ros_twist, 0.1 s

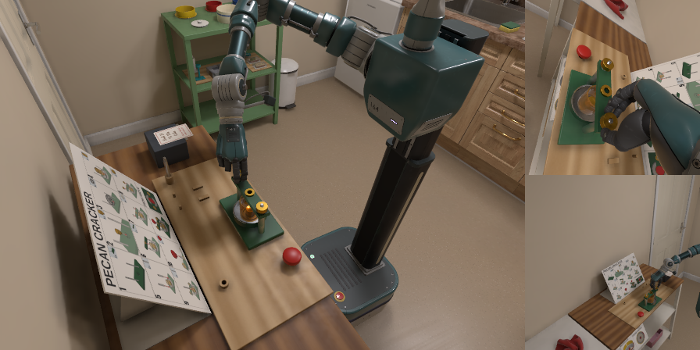R 499 -62 135, 2 0 -100, 34 94 1, 22, tips 15 27 124, 24 64 125, 6 65 126, -10 43 56, -22 42 51. Base. Camera 728 527 746, -32 -64 -70, -90 44 2

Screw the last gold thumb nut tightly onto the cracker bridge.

twist: {linear: {x: 0.000, y: 0.000, z: 0.000}, angular: {x: 0.00, y: 0.00, z: 0.00}}
gripper: {position: 0.008}
thumb: {thumb_x: -0.001, thumb_y: -0.048, thumb_z: 0.011}
index: {index_x: 0.001, index_y: 0.023, index_z: 0.003}
middle: {middle_x: 0.001, middle_y: 0.022, middle_z: 0.004}
ring: {ring_x: 0.000, ring_y: 0.000, ring_z: 0.000}
little: {little_x: 0.000, little_y: 0.000, little_z: 0.000}
cmd_vel: {linear: {x: 0.000, y: 0.000}, angular: {z: 0.00}}
